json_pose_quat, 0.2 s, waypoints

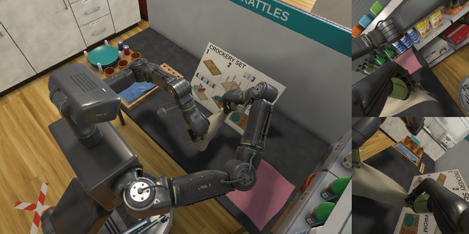R 546 -127 975, -1 1 -100, -6 100 1, 0, tips 13 45 124, 21 50 126, 4 57 124, -13 48 122, -27 50 110. L 345 -134 975, -1 -1 -100, -6 100 -1, 0, tips 16 -39 123, 21 -52 125, 4 -48 126, -13 -47 122, -27 -49 109. Base. Camera 9 -422 1753, 36 44 -82, 77 -64 0
{"right": {"position": [0.546, -0.127, 0.975], "rotation": [0.006, 0.029, -1.000, -0.003], "gripper": 0.000, "thumb": [0.013, 0.045, 0.124], "index": [0.021, 0.050, 0.126], "middle": [0.004, 0.057, 0.124], "ring": [-0.013, 0.048, 0.122], "little": [-0.027, 0.050, 0.110]}, "left": {"position": [0.345, -0.134, 0.975], "rotation": [0.003, 0.031, -0.999, 0.005], "gripper": 0.000, "thumb": [0.016, -0.039, 0.123], "index": [0.021, -0.052, 0.125], "middle": [0.004, -0.048, 0.126], "ring": [-0.013, -0.047, 0.122], "little": [-0.027, -0.049, 0.109]}, "base": [0.000, 0.000, 0.000]}

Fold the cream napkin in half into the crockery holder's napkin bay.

{"right": {"position": [0.547, -0.127, 0.980], "thumb": [0.017, 0.061, 0.117], "index": [0.020, 0.038, 0.121], "middle": [0.004, 0.056, 0.124], "ring": [-0.013, 0.049, 0.122]}, "left": {"position": [0.344, -0.134, 0.981], "rotation": [0.003, 0.032, -0.999, 0.004], "thumb": [0.017, -0.051, 0.119], "index": [0.021, -0.045, 0.122], "middle": [0.005, -0.042, 0.123]}}
